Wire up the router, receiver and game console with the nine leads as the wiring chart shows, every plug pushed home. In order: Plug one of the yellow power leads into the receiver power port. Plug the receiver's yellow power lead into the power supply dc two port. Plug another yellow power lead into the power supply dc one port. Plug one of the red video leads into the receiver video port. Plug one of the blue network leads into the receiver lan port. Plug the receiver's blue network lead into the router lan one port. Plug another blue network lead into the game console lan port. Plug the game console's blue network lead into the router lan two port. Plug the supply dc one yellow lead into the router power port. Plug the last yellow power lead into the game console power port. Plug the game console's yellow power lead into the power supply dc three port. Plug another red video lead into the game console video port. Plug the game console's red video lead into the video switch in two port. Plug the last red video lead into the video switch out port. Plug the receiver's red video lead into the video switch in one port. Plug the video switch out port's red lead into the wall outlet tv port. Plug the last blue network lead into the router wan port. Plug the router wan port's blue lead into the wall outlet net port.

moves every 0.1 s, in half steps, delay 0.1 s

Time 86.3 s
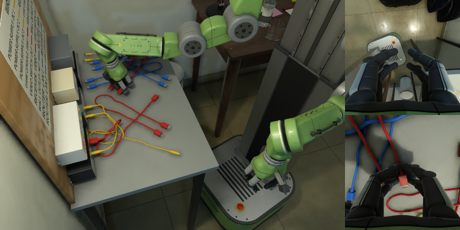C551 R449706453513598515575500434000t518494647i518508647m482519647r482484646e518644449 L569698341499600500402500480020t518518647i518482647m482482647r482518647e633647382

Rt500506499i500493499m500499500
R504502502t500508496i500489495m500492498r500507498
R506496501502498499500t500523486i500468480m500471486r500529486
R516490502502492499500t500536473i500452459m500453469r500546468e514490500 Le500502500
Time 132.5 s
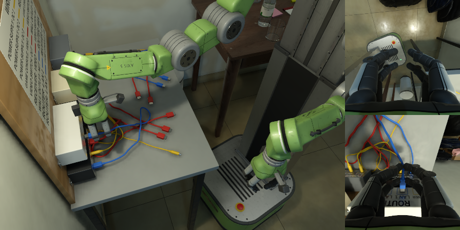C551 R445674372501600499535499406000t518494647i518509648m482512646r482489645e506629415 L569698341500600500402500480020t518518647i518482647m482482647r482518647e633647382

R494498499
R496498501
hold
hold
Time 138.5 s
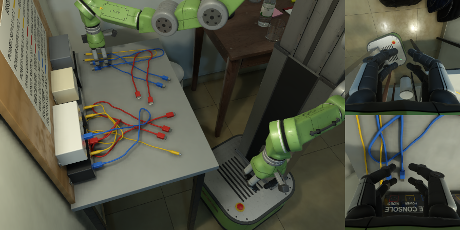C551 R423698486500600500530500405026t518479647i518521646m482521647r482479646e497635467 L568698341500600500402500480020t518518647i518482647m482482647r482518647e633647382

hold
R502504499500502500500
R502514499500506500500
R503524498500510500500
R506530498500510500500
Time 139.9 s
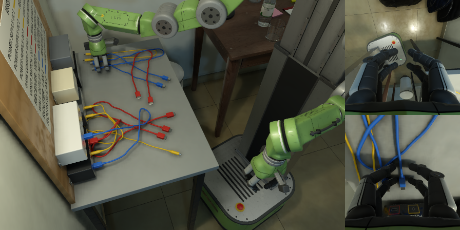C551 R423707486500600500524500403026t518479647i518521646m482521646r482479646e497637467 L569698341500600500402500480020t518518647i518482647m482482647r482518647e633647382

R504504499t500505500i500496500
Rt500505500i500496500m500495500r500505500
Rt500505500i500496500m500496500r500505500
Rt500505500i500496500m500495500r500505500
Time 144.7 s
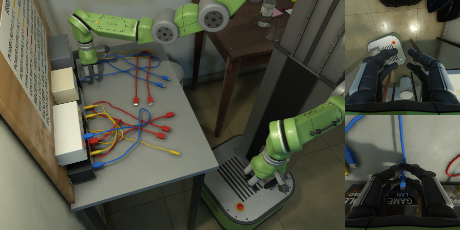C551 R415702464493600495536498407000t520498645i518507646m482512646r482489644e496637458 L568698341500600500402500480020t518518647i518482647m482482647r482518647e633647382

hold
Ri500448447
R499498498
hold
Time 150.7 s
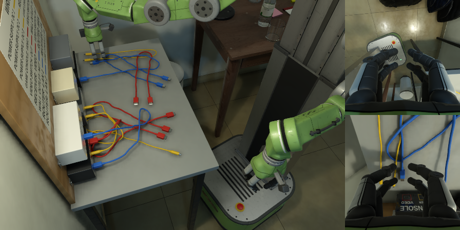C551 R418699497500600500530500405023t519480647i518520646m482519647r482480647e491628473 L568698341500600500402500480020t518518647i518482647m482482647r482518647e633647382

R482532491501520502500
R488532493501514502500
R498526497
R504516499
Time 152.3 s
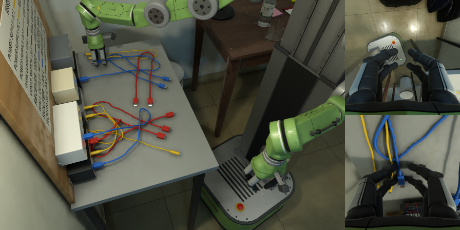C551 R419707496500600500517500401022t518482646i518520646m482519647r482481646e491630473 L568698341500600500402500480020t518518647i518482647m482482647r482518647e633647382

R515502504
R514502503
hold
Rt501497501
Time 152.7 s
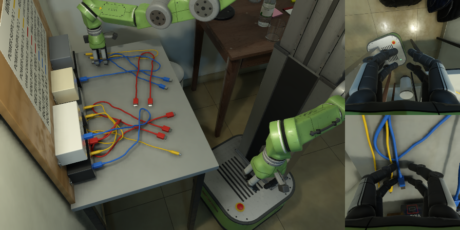C551 R420707497500600500517500401023t519481646i518520646m482519647r482481646e493632473 L568698341500600500402500480020t518518647i518482647m482482647r482518647e633647382

R507504500
hold
Rt500498502
hold
Rt500501501i500498500m500497500r500502500
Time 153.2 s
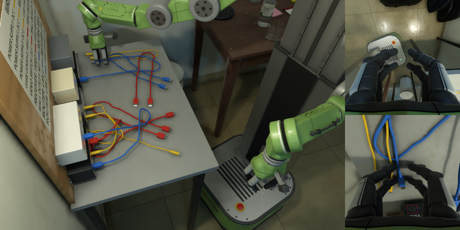C551 R420707497500600500517500401023t519481647i518520646m482519647r482481646e493632473 L568698341500600500402500480020t518518647i518482647m482482647r482518647e633647382

R507504500t500506500i500495500m500495500r500505500
Rt500506499m500495500
Rt500507499i500495500m500495500r500505500
Rt500506500i500495500m500495500r500505500
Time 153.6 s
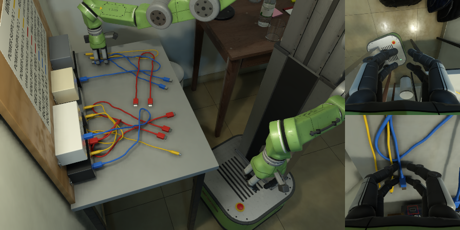C551 R421707498500600500517500401014t518486647i518516647m482515647r482485647e493632473 L568698341500600500402500480020t518518647i518482647m482482647r482518647e633647382

R505502497500500500500t500505500i500495500m500499500r500502500
Rt500505500i500495500m500500499r500500499
R504502499t500506500i500495500
Rt500506500i500495500
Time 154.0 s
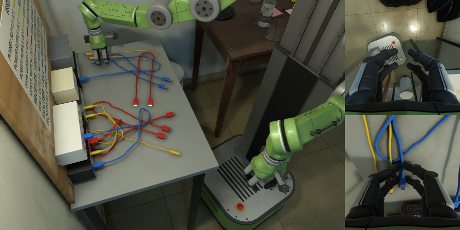C551 R421707498500600500517500401003t518492647i518510647m482515646r482485646e493632473 L569698341500600500402500480020t518518647i518482647m482482647r482518647e633647382

Rt500507499i500494499
Rt500503498i500493499m500501500r500499500
Rt500520490i500474486m500477490r500523490
Rt500535476i500455465m500457471r500543471
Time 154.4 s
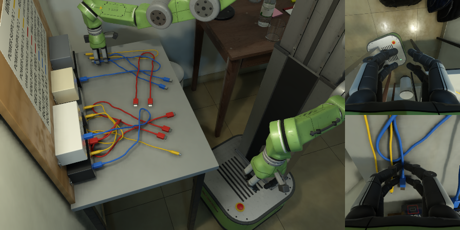C551 R421707498500600500517500401001t518492648i518509648m482514646r482487645e493632473 L569698341500600500402500480020t518518647i518482647m482482647r482518647e633647382

Rt500545461i500446443m500447451r500552452
Rt500544462i500446444m500448452r500551453
R503494498t500543463r500550454
R504482499t500542465i500446446m500448453r500549455
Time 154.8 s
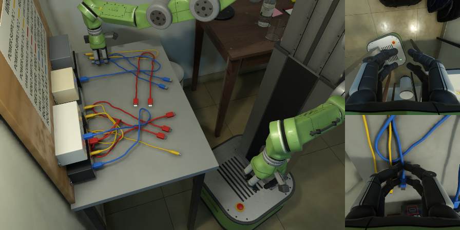C551 R421707497500600500517500401000t521497645i518505645m482513645r482490644e493632473 L568698341500600500402500480020t518518647i518482647m482482647r482518647e633647382

R504460499t497539467i500450449
R504446499
R502448499
R502462499
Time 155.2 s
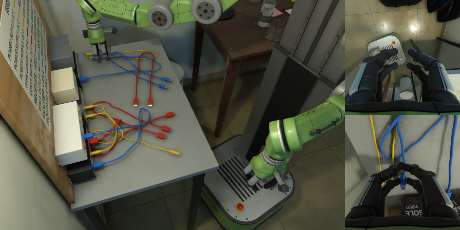C551 R421699497500600500517500401000t522497645i518506645m482513645r482490644e494632473 L568698341500600500402500480020t518518647i518482647m482482647r482518647e633647382

R502480499
hold
hold
R504496499
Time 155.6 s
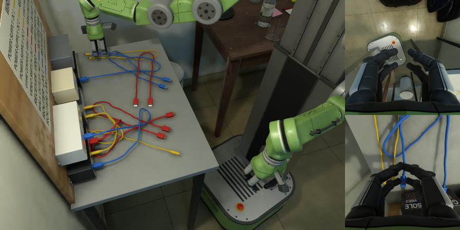C551 R421696497500600500517500401000t522497645i518505645m482513645r482490644e494631473 L568698341500600500402500480020t518518647i518482647m482482647r482518647e633647382

R504496499
hold
hold
R504484488
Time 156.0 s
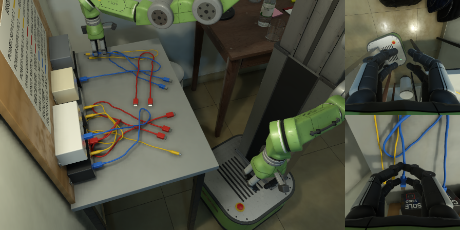C551 R421696497500600500517500401000t522497645i518505645m482513645r482490644e494631473 L568698341500600500402500480020t518518647i518482647m482482647r482518647e633647382

R508468473500498500500
R516456448
R524456424498496501500
R528468402499494503500
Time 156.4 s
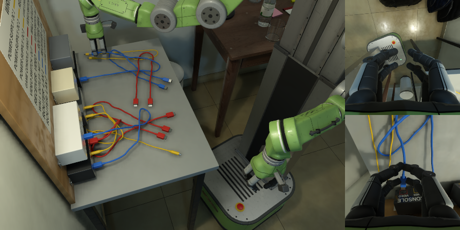C551 R424688487499600500519500402000t522497645i518506645m482513645r482490644e498634467 L568698341500600500402500480020t518518647i518482647m482482647r482518647e633647382

R531482388498494501500e538520448 Le500502500
R534490381498494501500
R533490380497494502500
R533488380497494502500
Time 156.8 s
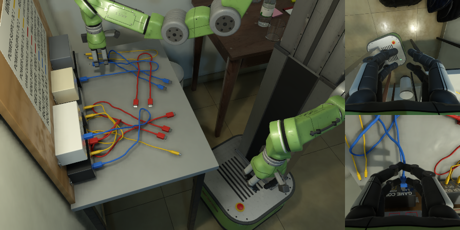C551 R430685462497600499523500403000t522497645i518505645m482513645r482490644e507640456 L568698341500600500402500480020t518518647i518482647m482482647r482518647e633647382

R533482380498494501500
R534480381497494499500
R532474382496492501500
R533468384497492502500
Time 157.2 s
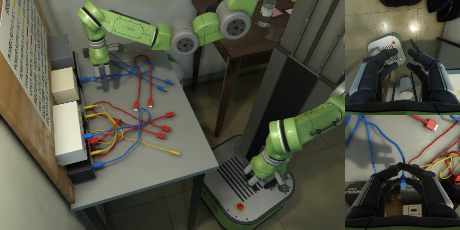C551 R437681436496600497528499404000t521497645i518505645m482513645r482490644e513641446 L568698341500600500402500480020t518518647i518482647m482482647r482518647e633647382

R532462385497494502500
R531456388497494502500
R531452391498494501500
R531454391498496501500
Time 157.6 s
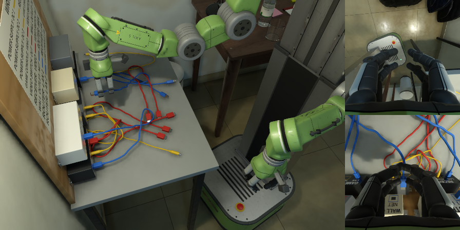C551 R442673414494600496532498405000t521497645i518505645m482513645r482490644e515640439 L568698341500600500402500480020t518518647i518482647m482482647r482518647e633647382

R529462392496496501500
R523484401497496499500
R517510414498496501500
R500526435498498501500
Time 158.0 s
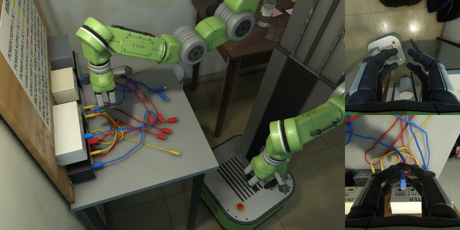C551 R448669389493600495536498407000t521497645i518505645m482513645r482490644e514637427 L569698341500600500402500480020t518518647i518482647m482482647r482518647e633647382

R483530461
R480522480
R484512494
R493504500
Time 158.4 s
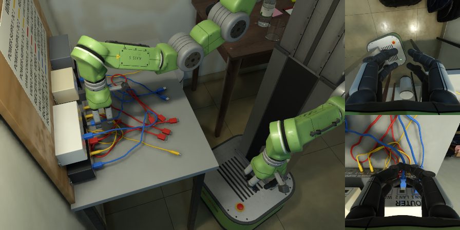C551 R445674383493600495536498407000t521497645i518505645m482513645r482490644e511638424 L568698341500600500402500480020t518518647i518482647m482482647r482518647e633647382

R498498501
hold
hold
hold
hold
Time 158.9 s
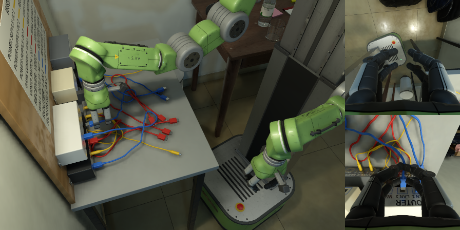C551 R444674383493600494536497407000t521497645i518505645m482513645r482490644e511638423 L569698341500600500402500480020t518518647i518482647m482482647r482518647e633647382

R504500502
R502500503
hold
hold
R503498501
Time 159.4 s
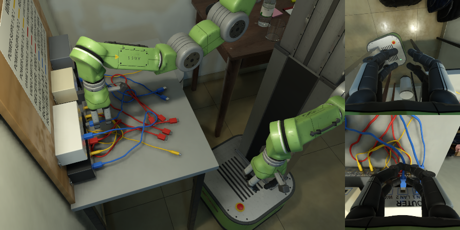C551 R444674384493600494536497407000t521497645i518505645m482513645r482490644e511638424 L569698341500600500402500480020t518518647i518482647m482482647r482518647e633647382

hold
hold
R500498500500502500500
R496498498
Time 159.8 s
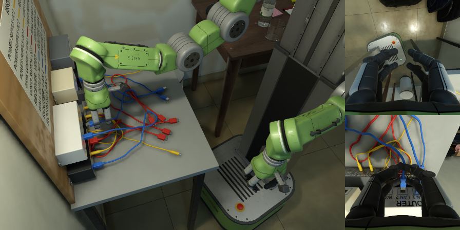C551 R444674384493600495535497406000t521497645i518505645m482513645r482490644e511638424 L569698341500600500402500480020t518518647i518482647m482482647r482518647e633647382

R493498497497504499500
R491500497
R488500496499502498500
R488498496
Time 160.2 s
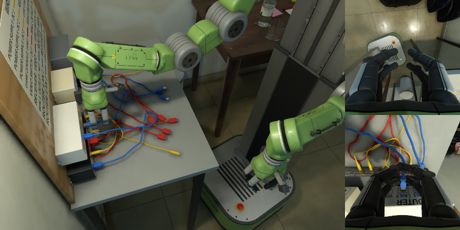C551 R441674383494600494533496406000t521496645i518505645m482513645r482490644e509637423 L569698341500600500402500480020t518518647i518482647m482482647r482518647e633647382

R492496496
R496498498
R497498499
hold
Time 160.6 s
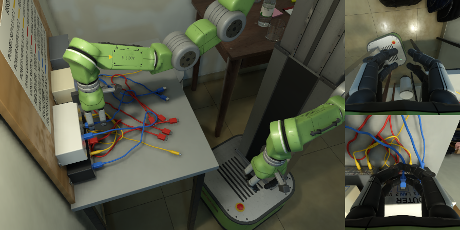C551 R440674382494600494533496406000t521496645i518505645m482513645r482490644e507636422 L569698341499600500402499480020t518518647i518482647m482482647r482518647e633647382

hold
R494498499
R492498498
R488498496
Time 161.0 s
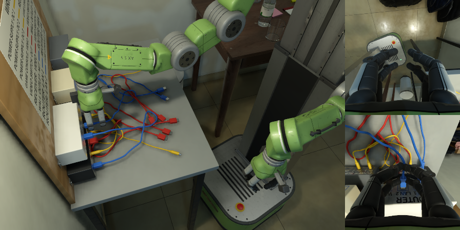C551 R440674382494600494533496406000t521496645i518505645m482513645r482490644e507636422 L569698341500600500402500480020t518518647i518482647m482482647r482518647e633647382

R482496495
R479496494
R482500495
R489498498499500503500
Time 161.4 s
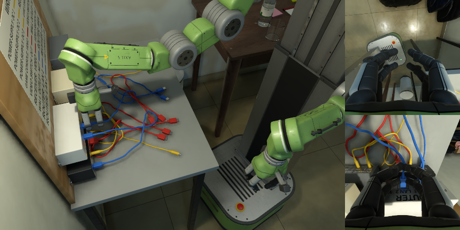C551 R438674381495600494533496406000t521496645i518505645m482513645r482489644e505635421 L569698341499600500402499480020t518518647i518482647m482482647r482518647e633647382

R494498499
R497498499
R500498500
R501498502
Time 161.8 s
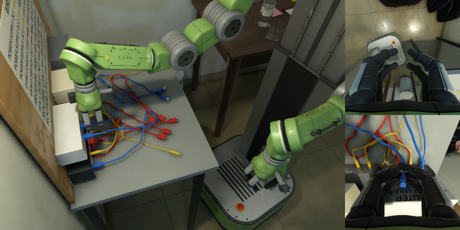C551 R438674382494600493533496406000t521496645i518505645m482513645r482489644e506635422 L569698341499600500402500480020t518518647i518482647m482482647r482518647e633647382

hold
R500498500
hold
Ri500451451m500448454r500549456
Rt498529478i500460467m500457469r500540471
Rt498506494i500487491m500481491r500516492
Rt498487501i500510501m500503501r500495502
Rt498485501i500515502m500506501r500492502
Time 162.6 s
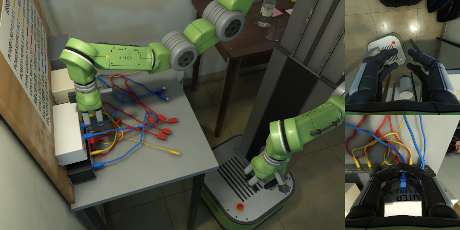C551 R438674382494600493533496406000t521495645i518505645m482513645r482489645e506635422 L569698341499600500402500480020t518518647i518482647m482482647r482518647e633647382

Rt498485502i500517503m500507501r500492502
Rt499494501i500516503m500505501
Rt499499500i500515502m500502500r500498500
Rt500501500i500506501m500499500
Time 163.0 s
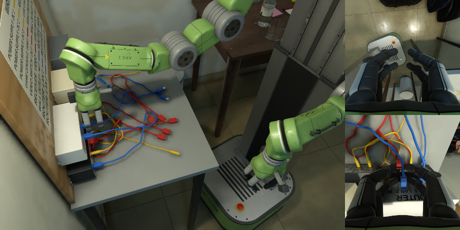C551 R438674382494600493533496406022t519480646i518518646m482520647r482481647e506635422 L568698341500600500402500480020t518518647i518482647m482482647r482518647e633647382

R504492502t500501500i500498500r500501500
R507484503i500495500
R516474506i500495500
R528466510
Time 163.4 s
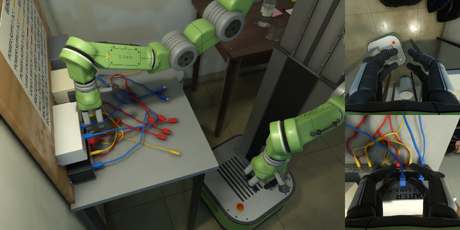C551 R439673382494600493533496406025t518481646i518522647m482519647r482481647e506635422 L569698341500600500402500480020t518518647i518482647m482482647r482518647e633647382

R539462512502500496500
R545462513507500493500
R537468509511500491500
R523478506511500491500
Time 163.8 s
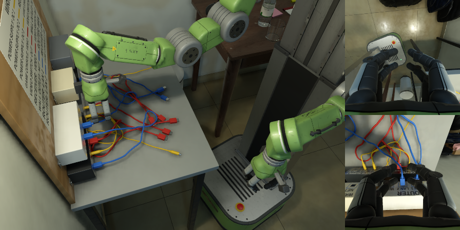C551 R446665384495600495533497406022t518481646i518519647m482519647r482481647e510632423 L569698341500600500402500480020t518518647i518482647m482482647r482518647e633647382

R511488505e502464499 Le499502498
R504494502
hold
hold
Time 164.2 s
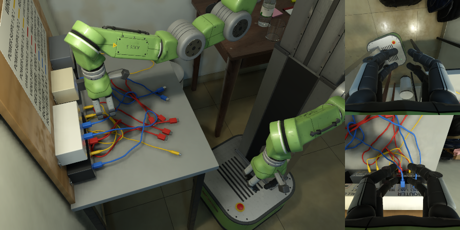C551 R449662385499600500533500406022t518481646i518519647m482519647r482481647e511626423 L568698341500600500402500480020t518518647i518482647m482482647r482518647e633648382

hold
Rt500492503i500508502m500508502r500492502
Rt500474506i500526505m500526505r500474505
Rt500457502i500543502m500543502r500457502
Rt500459497i500545497m500545497r500455497
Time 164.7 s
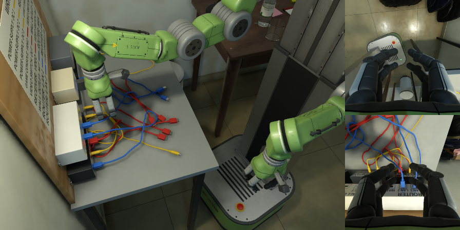C551 R449662385500600500533500406056t518463652i518535651m482535651r482465651e511626423 L569698341500600500402500480020t518518647i518482647m482482647r482518647e633648382

Rt500471495i500531495m500531495r500469495
hold
hold
hold
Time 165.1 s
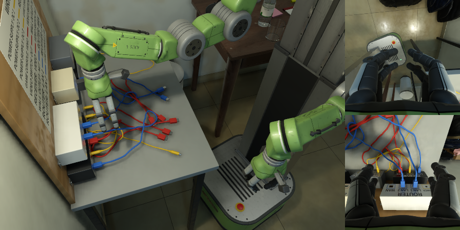C551 R449662385500600500533500406126t518426647i518573647m482573647r482427647e511626423 L569698341500600500402500480020t518518647i518482647m482482647r482518647e633648382

R507502500500494500500t500506500i500498500m500498500r500502500
R512504499500486500500t500513500i500492500m500492500r500508500
R518508498500476500500i500489500m500488500r500511500
R524510496500466500500t500509499i500490499m500489499r500511499
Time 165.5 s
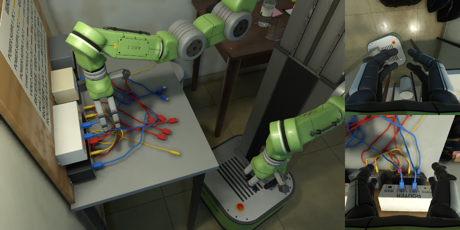C551 R450663385500600500540500408116t518436647i518568647m482568647r482432647e513627423 L569698341500600500402500480020t518518647i518482647m482482647r482518647e633648382

R528512496500460500500t500506499i500490499m500490499r500510499
R528512496500458500500t500505500i500490500m500489500r500511500
R528512496500456500500t500504500i500489500m500488500r500512500
R528510496500456500500t500505500i500488500m500487499r500512499
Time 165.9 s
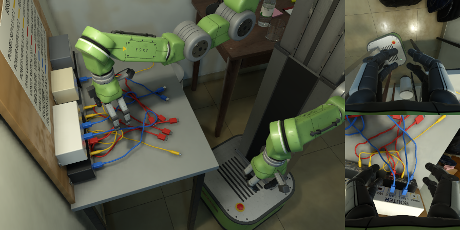C551 R456666384500600500565500424095t518444647i518554647m482553647r482446647e518628424 L569698341500600500402500480020t518518647i518482647m482482647r482518647e633648382

R528510496500456500500t500507500i500489497m500488494r500512495
R528508496500458500500t500508500i500488491m500487488r500512489
R528506496500458500500t500508499i500487485m500488486r500513486
R529506497502456499500t500509495i500489487m500489490r500511489
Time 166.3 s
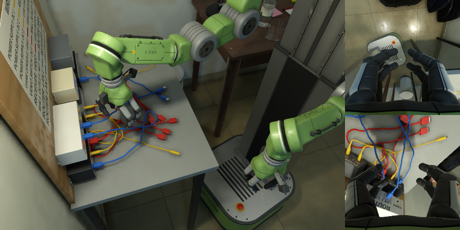C551 R462668382499600500586500450070t518452647i518538641m482536638r482463639e522629426 L569698341500600500402500480020t518518647i518482647m482482647r482518647e633648382

R529506497502456499500t500509491i500490492m500490495r500510494
R528506496500458500500t500509488i500490497m500491498r500509498
R528508496499458498500t500511489i500489500m500493500r500511500
R528510496499456498500t500510493i500495500m500495500r500505500
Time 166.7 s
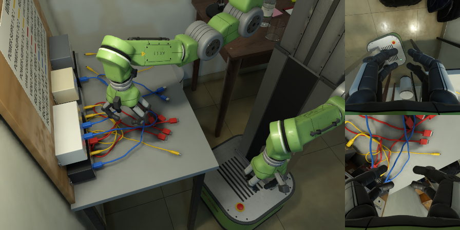C551 R468670381500600500598500480044t518465636i518525630m482524630r482476631e527629427 L569698341500600500402500480020t518518647i518482647m482482647r482518647e633648382

R528512496500456500500t500508497i500495500m500495500r500505500
R529516497500458500500t500508499
R528516496500458500500i500497500
R528516496500458500500t500505500
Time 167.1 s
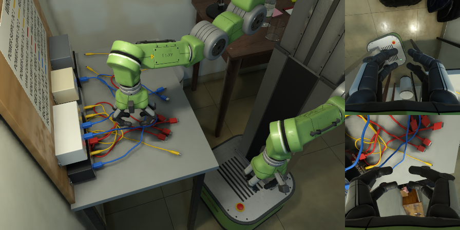C551 R474673380500600500599500513026t518477631i518519630m482518630r482482631e531631428 L569698341500600500402500480020t518518647i518482647m482482647r482518647e633648382

R528516496500456500500t500504500
R529516497500456500500t500502499i500496499m500496499r500504499
R529516497500458500500t500508496i500487494m500487494r500513494
R528514496500458500500t500502499i500497499m500498499r500502499
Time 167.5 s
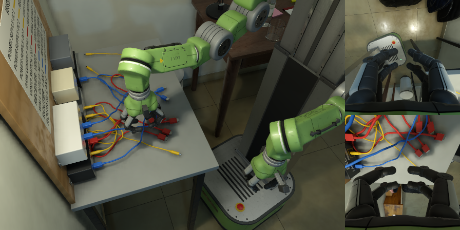C551 R479676379500600500591500541020t518481631i518517630m482517630r482483630e534632430 L569698341500600500402500480020t518518647i518482647m482482647r482518647e633648382

R528516496500458500500t500500501i500504502m500504502r500496502
R529516497500458500500
R528516496500456500500
R528516496499456498500
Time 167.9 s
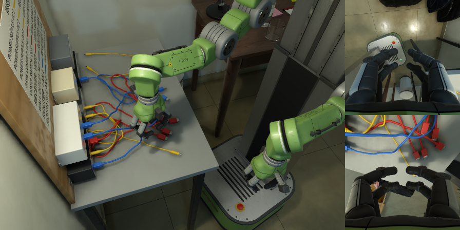C551 R485680378500600500573500568017t518483630i518516630m482516630r482485630e538633432 L569698341500600500402500480020t518518647i518482647m482482647r482518647e633648382

R529518497499458498500i500501500r500499500e516514509
R528520496498460501500
R527532497500462500500
R527546497500468500500
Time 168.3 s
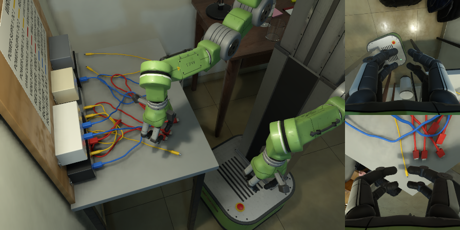C551 R491684377500600500548500588019t518482630i518517631m482517631r482483631e542635433 L569699341500600500402500480020t518518647i518482647m482482647r482518647e633648382

R527562497500478500500
R527570497500488500500
R521558498498494501500
R512538499
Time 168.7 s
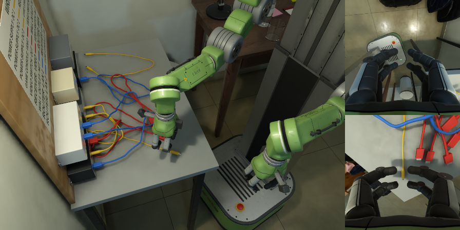C551 R497697376500600501531499595019t518482630i518517631m482517631r482483631e545641435 L569698341499600500402500480020t518518647i518482647m482482647r482518647e633648382

R507518500
hold
R501500502
hold
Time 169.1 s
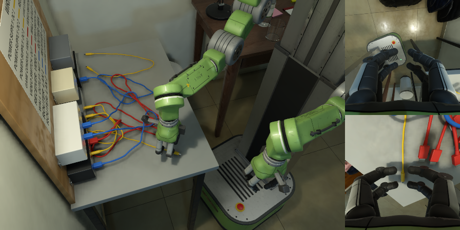C551 R498702376500600500530500595019t518482630i518517631m482517631r482483631e546643436 L569698341499600500402500480020t518518647i518482647m482482647r482518647e633648382

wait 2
R501506502500504500500
R504516502500510500500
R504526502500514500500
R504532502500514500500
